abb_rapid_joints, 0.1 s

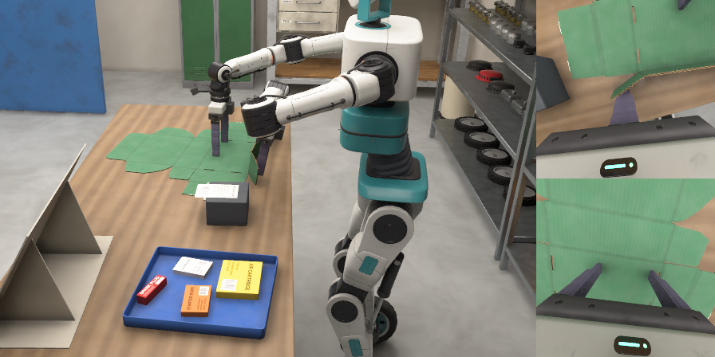R joints 73 20 -83 70 -106 85 -130, 544 -112 15, 1 0 -100, 0 -100 0, 110. L joints 78 34 -97 124 -117 84 -88, 366 99 39, 18 -1 -98, -1 -100 1, 0. Torso joints 385. Base. Camera 58 1769 868, 15 -88 -45, -98 -18 2
T_ROB_R: MoveAbsJ [72.6,19.9,-83.1,70.1,-106.1,84.8,-130.2], vmax, fine, tool0;
T_ROB_R: g_MoveTo 109.7;
T_ROB_L: MoveAbsJ [77.5,34.4,-97.2,124.2,-116.7,83.9,-88.2], vmax, fine, tool0;
T_ROB_L: g_MoveTo 0.0;
Set_torso [385.1];
Set_base [0.0,0.0,0.0];

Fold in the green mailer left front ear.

T_ROB_R: MoveAbsJ [71.5,19.7,-83.7,69.4,-106.3,84.1,-130.6], vmax, fine, tool0;
T_ROB_R: g_MoveTo 110.0;
T_ROB_L: MoveAbsJ [79.2,36.0,-95.7,117.5,-112.2,82.2,-96.7], vmax, fine, tool0;
Set_base [-0.1,0.0,0.0];
